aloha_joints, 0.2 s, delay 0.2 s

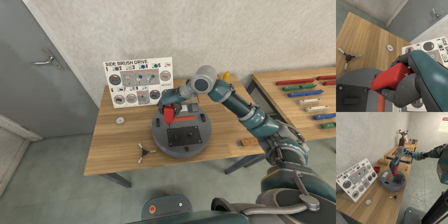R joints 40 44 -38 119 74 -78 -15, 455 -68 1030, 1 1 -100, 36 93 1, 35, tips 16 23 124, 22 73 126, 4 74 126, -12 63 121, -28 67 109. Torso joints 780. Base. Camera 123 -14 1493, 59 -8 -81, -14 -99 0
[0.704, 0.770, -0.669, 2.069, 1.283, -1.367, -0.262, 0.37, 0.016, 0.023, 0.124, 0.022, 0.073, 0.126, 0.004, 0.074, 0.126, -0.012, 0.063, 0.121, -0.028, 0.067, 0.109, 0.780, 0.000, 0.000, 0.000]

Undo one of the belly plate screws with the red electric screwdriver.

[0.695, 0.770, -0.676, 2.061, 1.278, -1.364, -0.270, 0.21, 0.020, 0.070, 0.101, 0.020, 0.044, 0.116, 0.004, 0.056, 0.120, -0.012, 0.062, 0.121, -0.028, 0.067, 0.109, 0.780, 0.000, 0.000, 0.000]
